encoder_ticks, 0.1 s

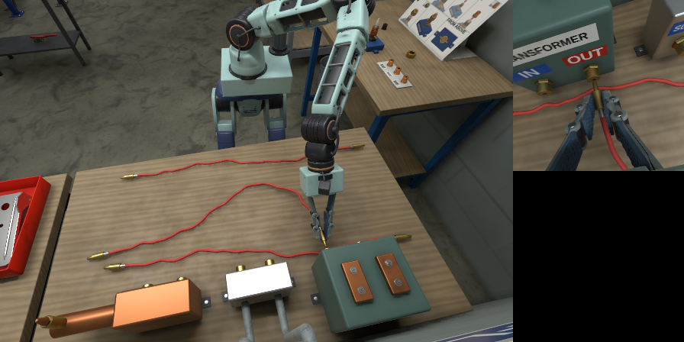R joints -60 63 -64 100 -84 -37 -54, 672 168 926, 56 6 -82, 10 -100 -1, 15. Torso joints 380. Base. Camera 925 -18 1592, -57 3 -82, 7 100 -2
1361,2763,1318,3191,1097,1630,1429,15,380,0,0,2048

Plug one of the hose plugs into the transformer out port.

1369,2766,1319,3177,1088,1628,1440,0,380,0,0,2048
